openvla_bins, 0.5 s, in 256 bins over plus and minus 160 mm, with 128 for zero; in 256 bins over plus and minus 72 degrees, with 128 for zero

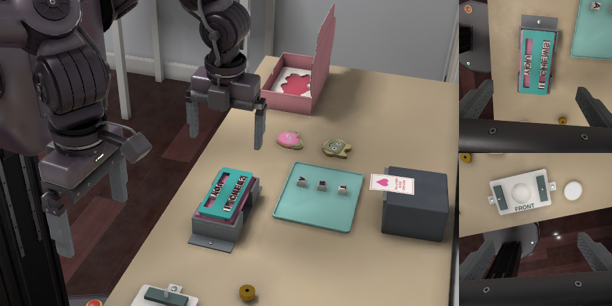R -179 86 827, 0 82 57, -43 52 -74, 110. L -6 -31 1116, 0 82 57, 95 18 -27, 110. Base. Camera 795, 0 -82 -57

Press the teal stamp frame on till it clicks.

done
